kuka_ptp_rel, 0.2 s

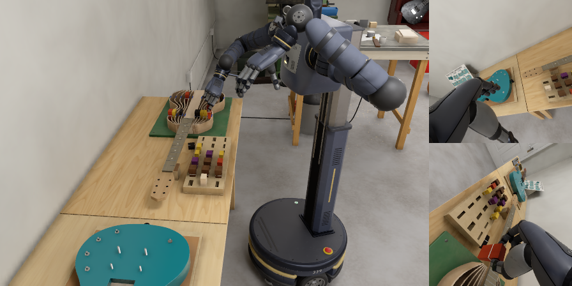R joints 34 62 -55 133 43 -53 -10, 434 -169 156, 40 -14 -91, 34 94 0, 15, tips 15 26 124, 15 68 125, 6 45 63, -10 43 56, -22 42 51. L joints 97 88 -56 123 92 -94 34, 399 382 463, 0 0 -100, -100 0 0, 96, tips 15 12 123, 21 -106 124, 4 -106 125, -13 -107 122, -28 -104 102. Torso joints 793. Base. Camera 739 1315 877, -18 -84 -52, -97 23 -3

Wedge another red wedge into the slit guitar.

R: PTP_REL {A1 -2.68, A2 10.19, A3 1.06, A4 0.26, A5 5.65, A6 9.22, A7 -4.19}
R: GRIP(0.2)
L: PTP_REL {A1 -0.02, A2 0.06, A3 -0.02, A4 -0.03, A5 0.01, A6 0.05, A7 -0.07}
